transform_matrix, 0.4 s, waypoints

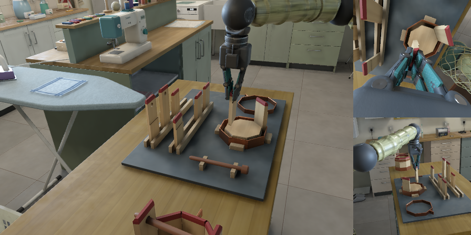R 734 -274 179, 1 0 -100, -99 14 -1, 9. Camera 670 530 532, 26 -84 -48, -96 -27 -5
matrix: -0.142 -0.990 0.014 0.734 -0.990 0.142 -0.004 -0.274 0.002 -0.014 -1.000 0.179; gripper: 0.009

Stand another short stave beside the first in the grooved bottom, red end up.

matrix: -0.142 -0.990 0.001 0.641 -0.990 0.142 0.000 -0.274 0.000 -0.001 -1.000 0.168; gripper: 0.000
